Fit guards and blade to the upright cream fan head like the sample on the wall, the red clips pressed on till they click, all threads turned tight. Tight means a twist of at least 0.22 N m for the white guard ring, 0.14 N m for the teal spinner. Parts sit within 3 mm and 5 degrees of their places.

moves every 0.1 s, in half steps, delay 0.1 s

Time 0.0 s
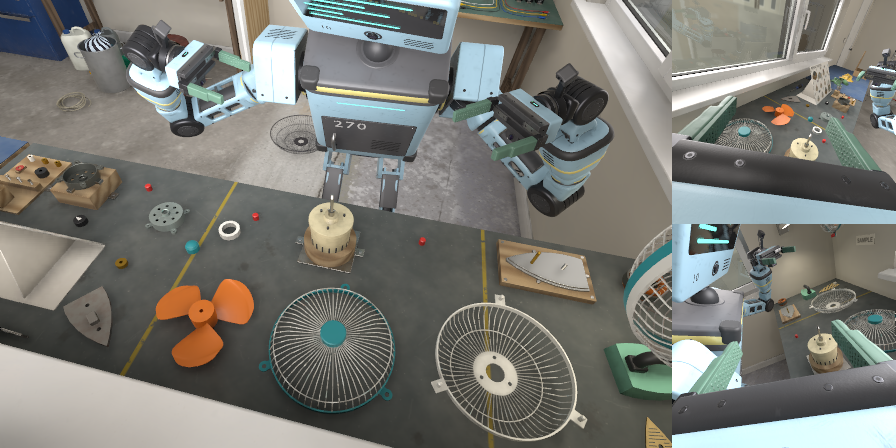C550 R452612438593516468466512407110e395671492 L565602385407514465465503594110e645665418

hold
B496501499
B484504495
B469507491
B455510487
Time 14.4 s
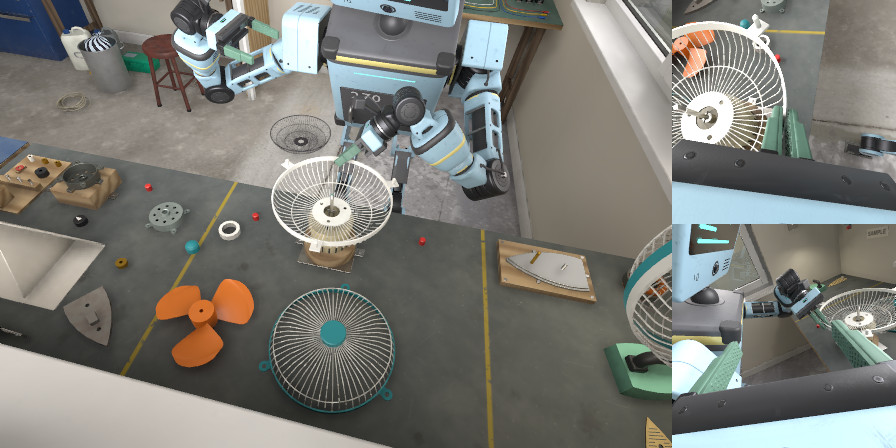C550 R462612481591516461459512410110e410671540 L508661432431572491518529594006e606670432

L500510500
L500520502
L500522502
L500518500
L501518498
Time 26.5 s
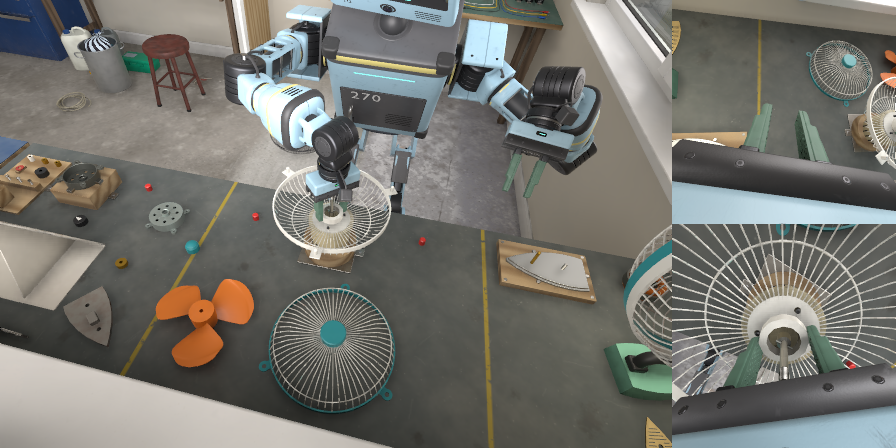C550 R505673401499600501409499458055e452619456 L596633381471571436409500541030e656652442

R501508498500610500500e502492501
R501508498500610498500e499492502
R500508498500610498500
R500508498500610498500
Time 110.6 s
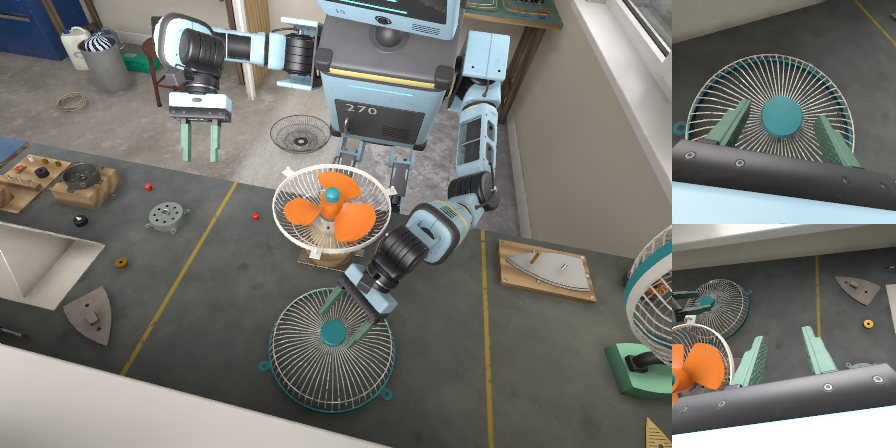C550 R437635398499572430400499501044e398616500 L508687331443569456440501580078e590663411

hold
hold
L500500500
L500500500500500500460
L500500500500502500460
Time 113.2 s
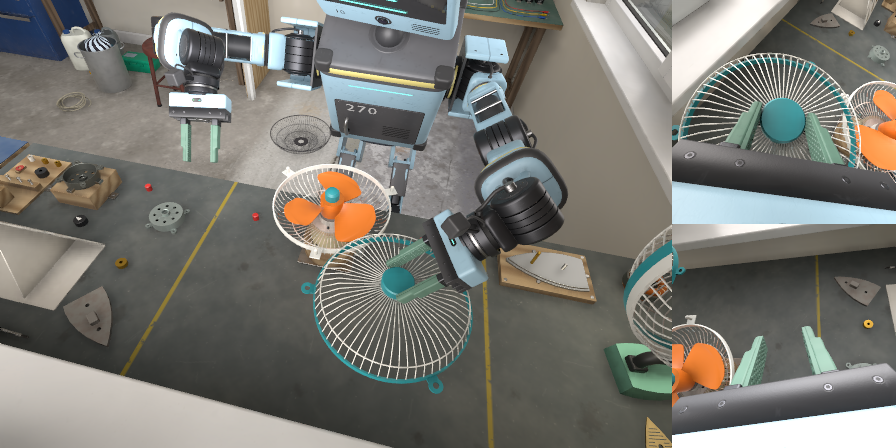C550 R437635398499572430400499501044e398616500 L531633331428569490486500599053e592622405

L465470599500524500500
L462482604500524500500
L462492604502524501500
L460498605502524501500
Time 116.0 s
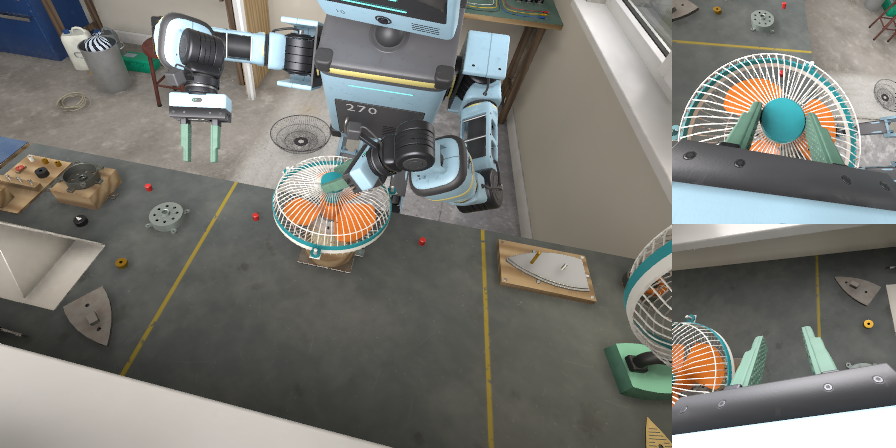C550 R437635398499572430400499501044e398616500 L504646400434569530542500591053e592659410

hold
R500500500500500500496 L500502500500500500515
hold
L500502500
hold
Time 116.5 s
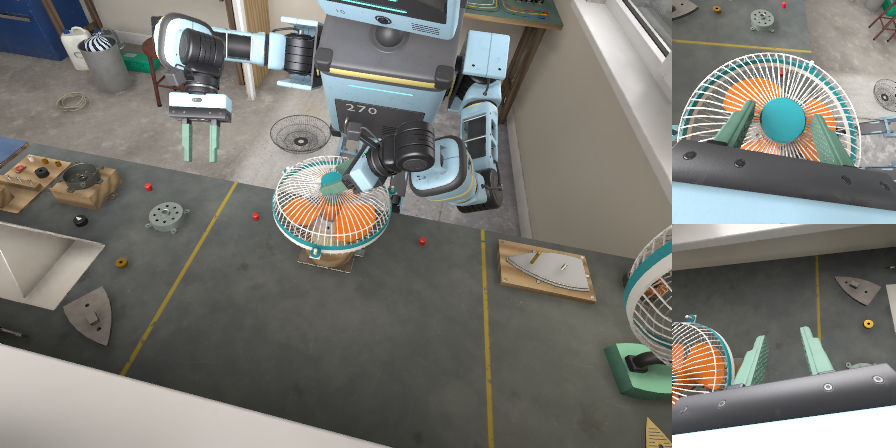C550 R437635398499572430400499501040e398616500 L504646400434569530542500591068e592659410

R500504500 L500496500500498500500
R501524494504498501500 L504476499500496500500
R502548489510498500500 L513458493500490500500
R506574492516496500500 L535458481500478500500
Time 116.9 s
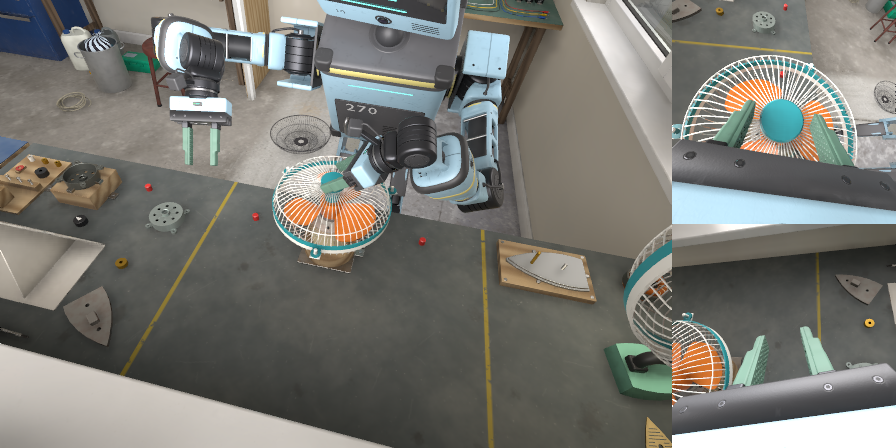C550 R437638398499573432400499500040e398616500 L504643399433569529540500592068e592658409

R511592503519496502500 L555470472500466498500
R520598522519496502500e499514496 L569480469500462498500e557506498
R528594540518496500500 L570486468500462500500
R530586554518496500500 L570492468500462500500
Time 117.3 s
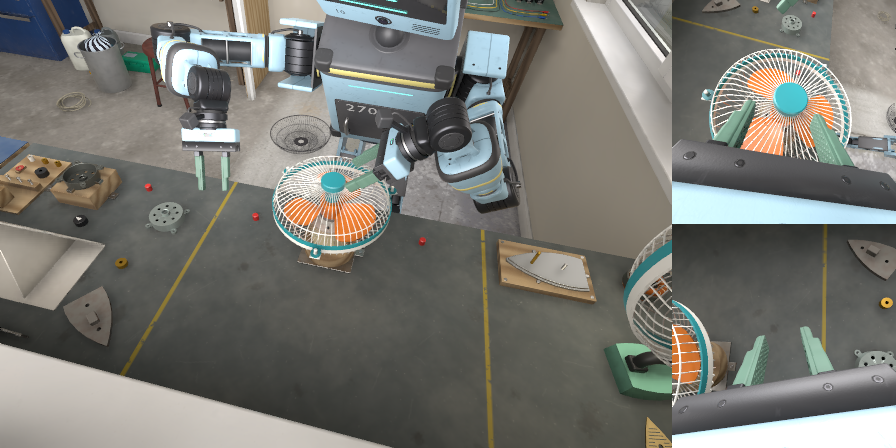C550 R440657400501582442400499497040e399620497 L517637393429569512517500599068e601656408

R531584560516496500500 L572494468500462500500
R532580564515496501500 L574496465501460498500
R531576569515496501500 L574496465501462498500
R529572569515498501500 L572496468500462498500
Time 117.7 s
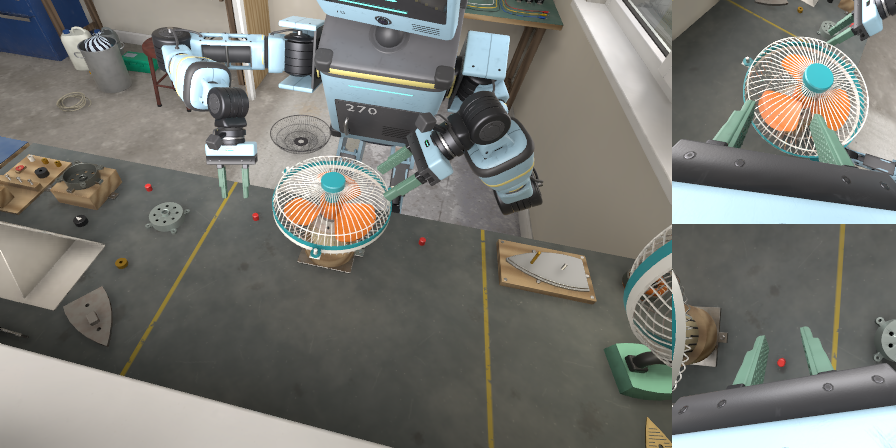C550 R447675413502588452400499494040e398624500 L532635386429570491487500599068e614657409

R528570565513498501500e495514514 L574498467500462500500
R521554552510498500500e500508508 L574498467500462500500
R515536535506498501500 L574498467501462498500
R506520517 L576498467501462498500e543500516
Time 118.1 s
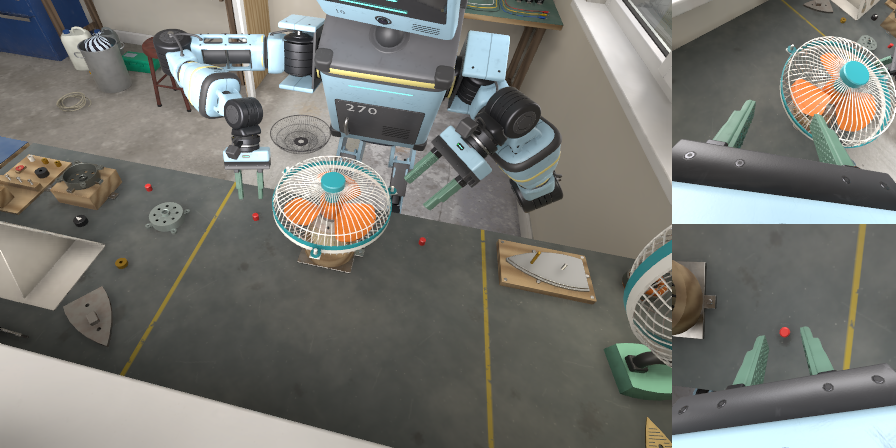C550 R452688426503591460400500492040e397627503 L548635379434570471460500592068e627657412

L575498469500462500500e546498518
R500500500 L577500469500462500500e563482524
L577498469500462498500e566474525
L579498468501462498500e551482523
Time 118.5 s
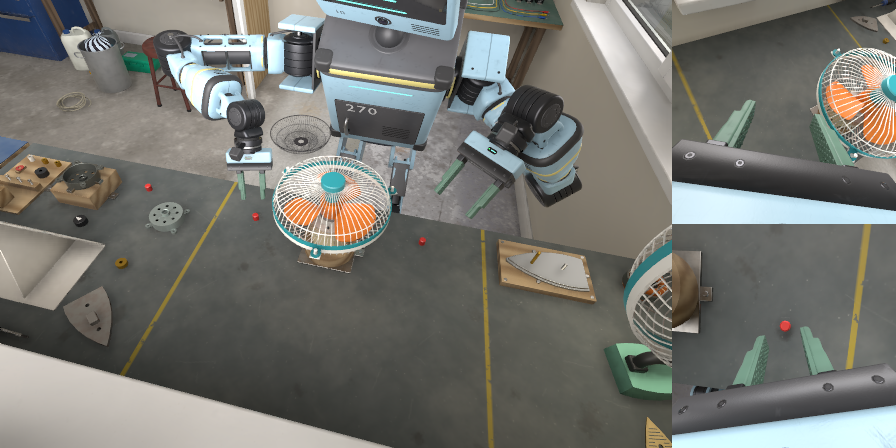C550 R453689428503592460400499492040e397628503 L565634372446570454436500576068e638656417

L577500469502462500500
L577500469500462500500
L575498471500462500500
L568498475500466500500
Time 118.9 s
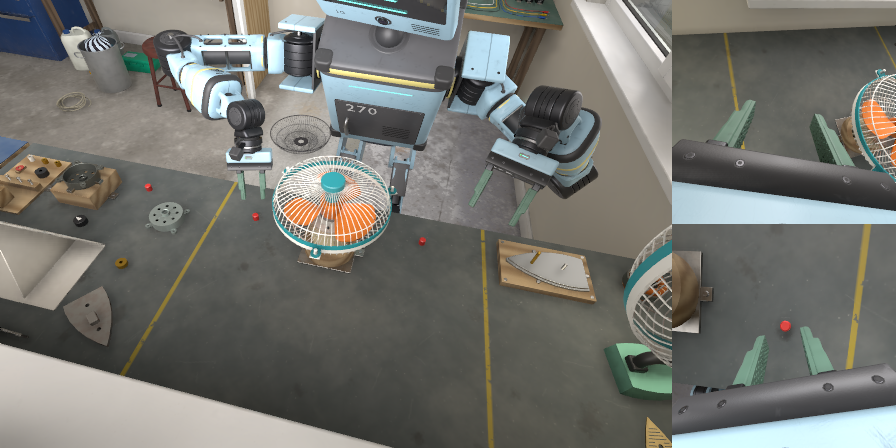C550 R453689427503592460400499492040e397628503 L582634366461571441417500555068e648653421

L555498480502474500500
L528500489501486498500
hold
hold
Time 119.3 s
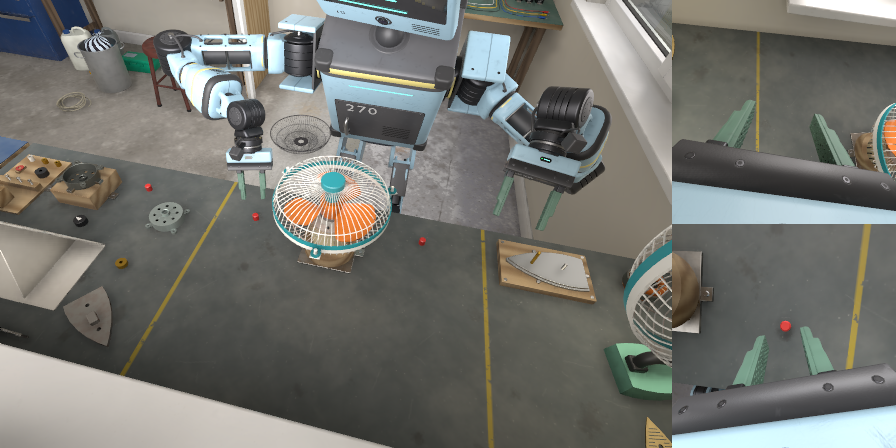C550 R453689427503592460400499492040e397628503 L591634362471572436409500541068e652651424

hold
R501520494
R501540487
R502556483502500500500 L500500500
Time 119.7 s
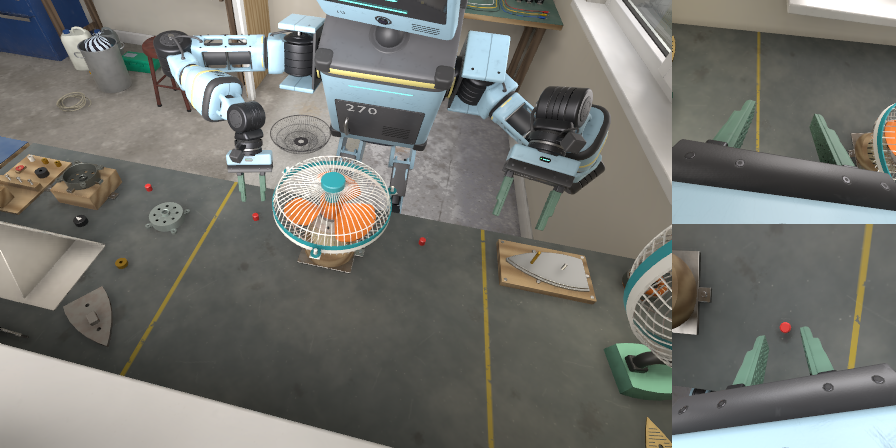C550 R453692427503592460400499492040e397629502 L591634363471571436409500541068e652651424

R500556482
R501548485
R502534491
R501518496
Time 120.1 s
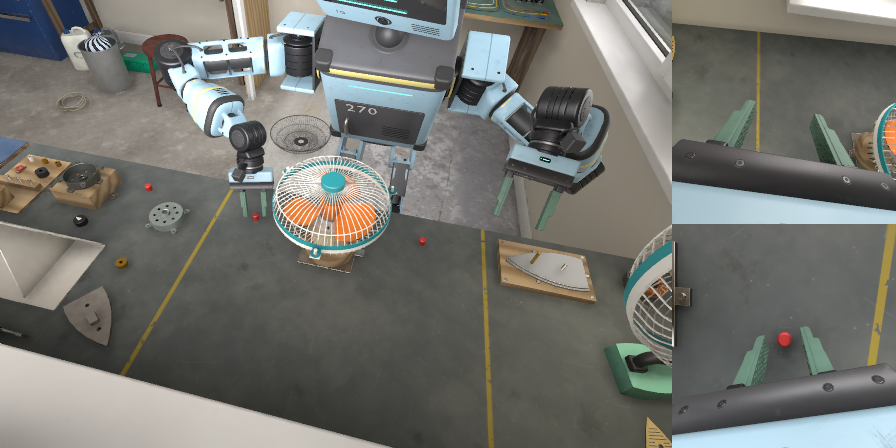C550 R453703423503592461400500492040e398632497 L591634363471572436409500542068e652651424

hold
hold
hold
R500498500500500500460
hold
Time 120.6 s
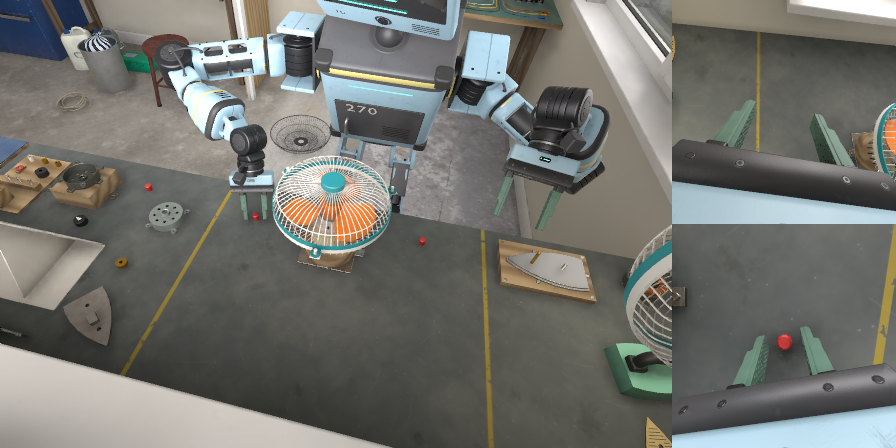C550 R453704423503592461400500492040e398633496 L591634363471572436409500542068e652651424

hold
hold
hold
hold
R500488500e500490500
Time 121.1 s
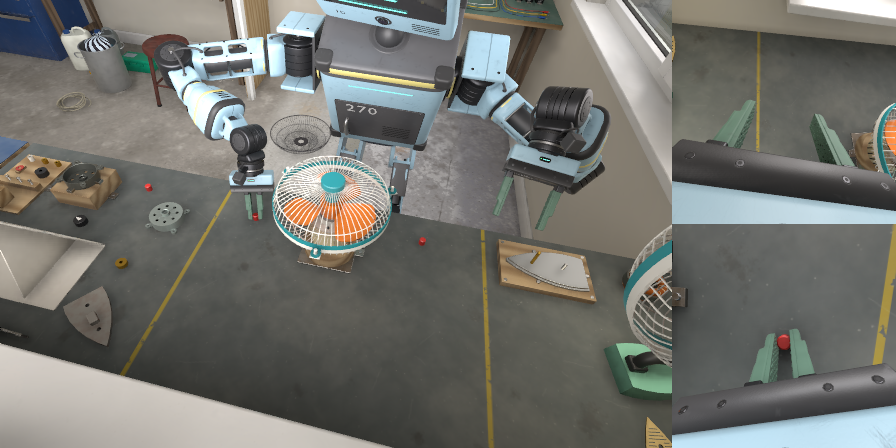C550 R453704423503592461400500492015e398633496 L591634363471572436409500542068e652651424

R498466499e499480504
R491442490
R481420480500502500500
R478404477
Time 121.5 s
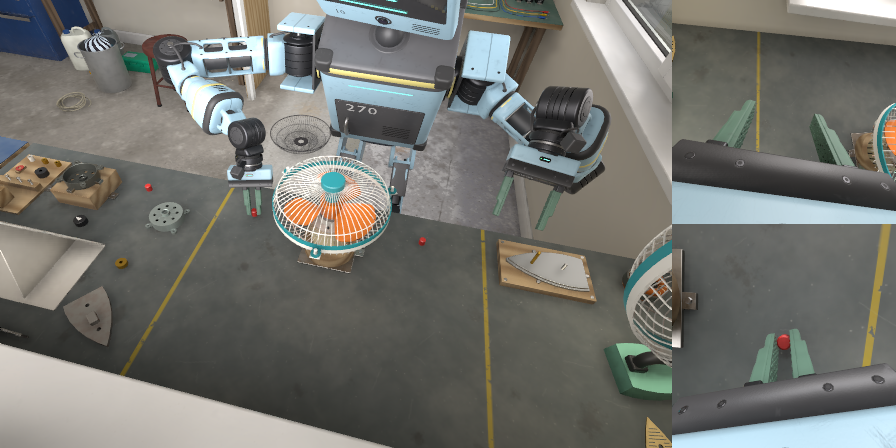C550 R453697422503592461400500492015e398630497 L591634363471572436409500542068e652651424

R483398481500502500500
R486394485
R491392490500504500500e504462499
R494394493e507458494
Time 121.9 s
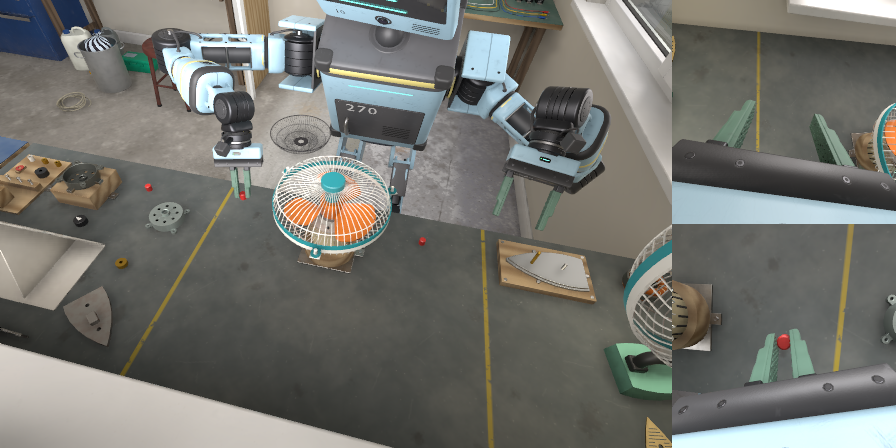C550 R448676418502592460400499493015e398624499 L591634363471572436409500542068e652651424

R499394494e508458492
R505398486500502500500
R515400476500504500500
R530410462
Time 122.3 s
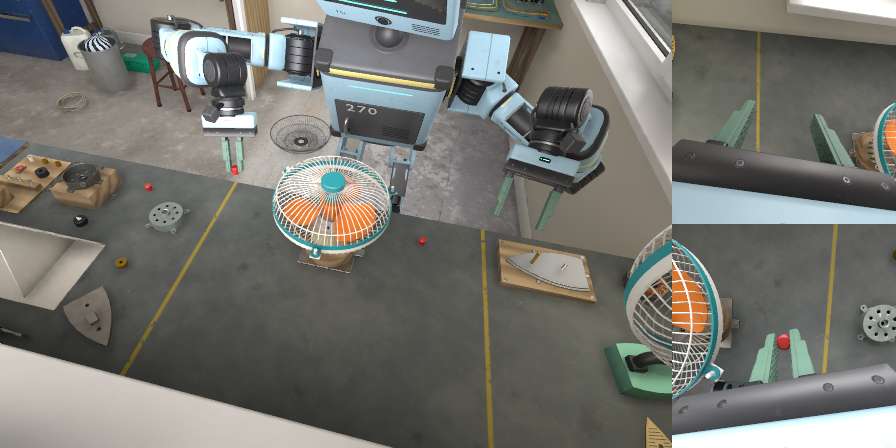C550 R448653416501592460400499495015e399615497 L591634363471572436409500542068e652651424

R542422446500502502500
R554442433500504502500
R563462423e554458417
R567482420e559464420
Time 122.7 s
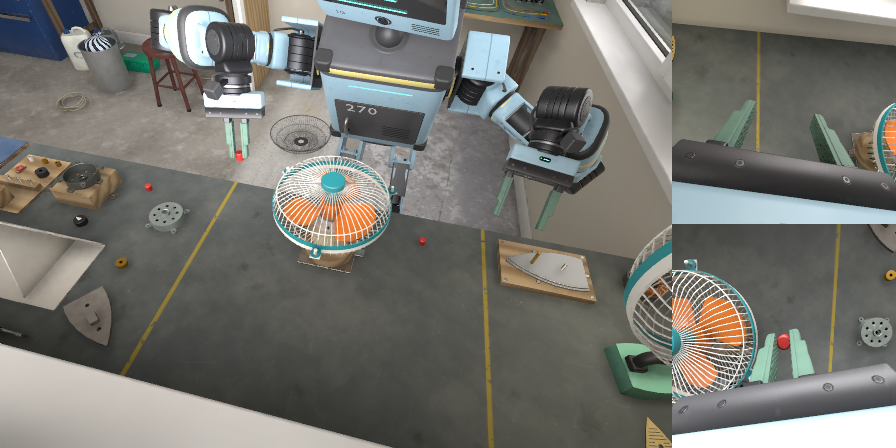C550 R456636405500592461400499498015e407605482 L591634363471572436409501541068e652651424

R568494417498502499500
R568504417498504499500
R570510417
R569514419498502500500
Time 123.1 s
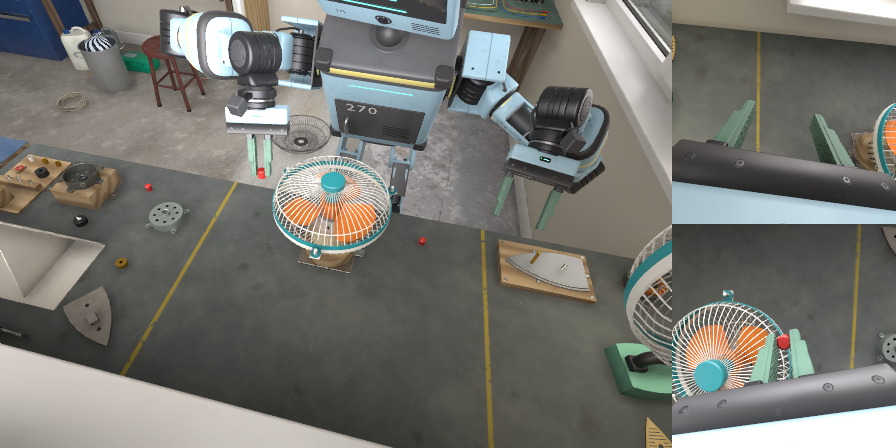C550 R471634387499592461400499500015e420600465 L591634363471572436409501541068e652651424

R567520420498502500500
R567528420498504500500
R565536422
R559548430
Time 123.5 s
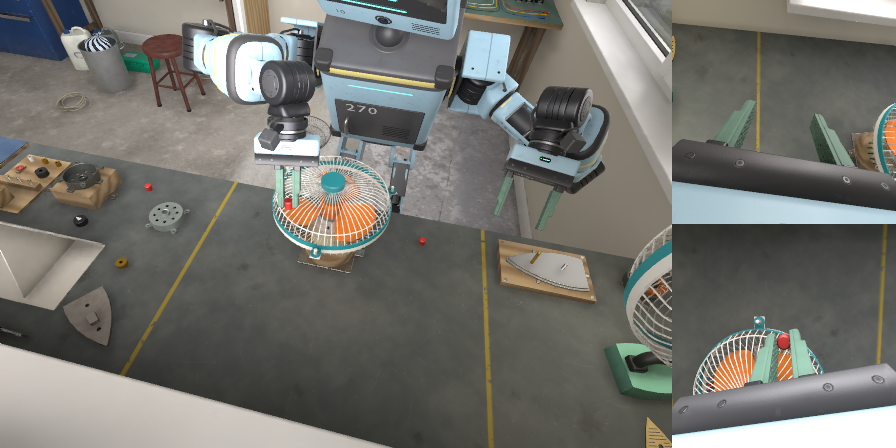C550 R485638370498592461400499502015e437601450 L591634363471572436409501541068e652651424

R547564441498502500500
R531570459e542528471
R516564480500502500500
R503542495
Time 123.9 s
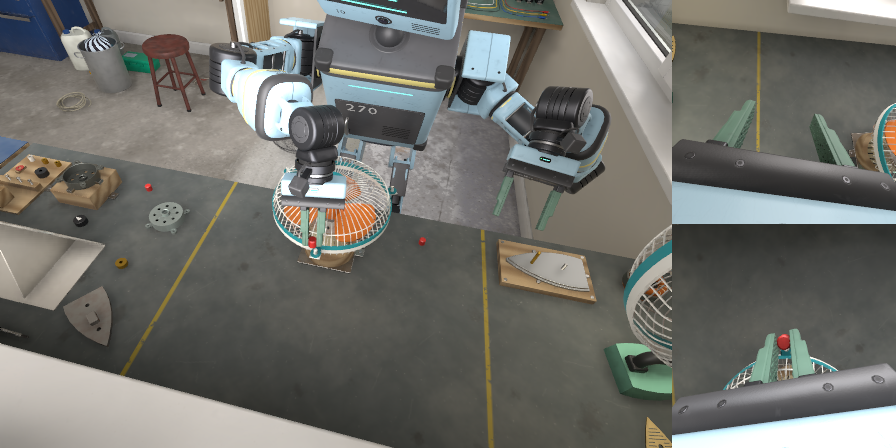C550 R496651358497592460400498503015e451606441 L591634362471572436409501541068e652651424

R500520500
hold
hold
R500502518
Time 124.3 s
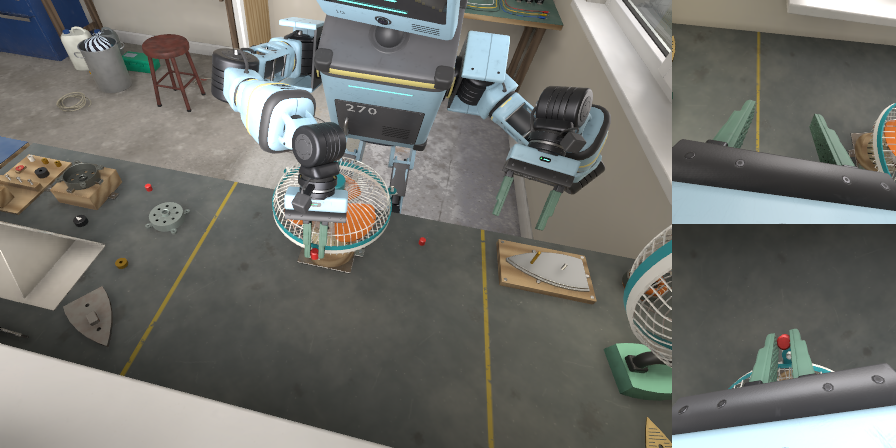C550 R496656357497592460400498504015e451609440 L591634363471572436409500542068e652651424

R502504534
R501510531
R502518518
R501524506
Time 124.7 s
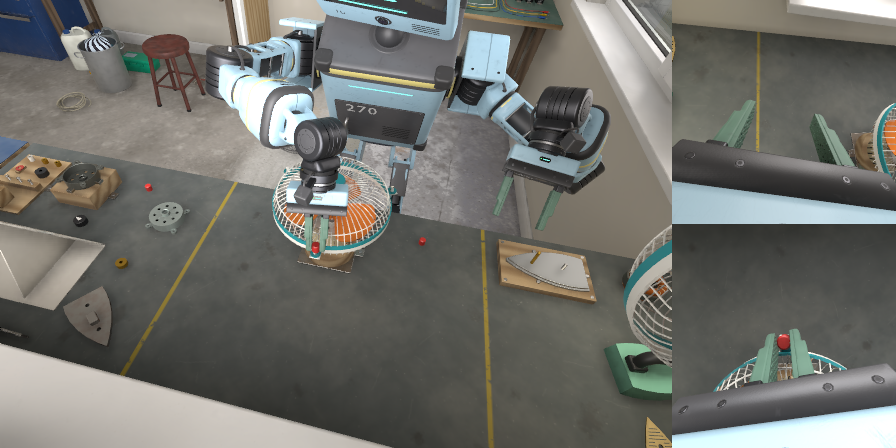C550 R497657362497592460400498504015e447608442 L591634363471571436409500542068e652651424

R500522500
R500528498
R501524498
R499532496
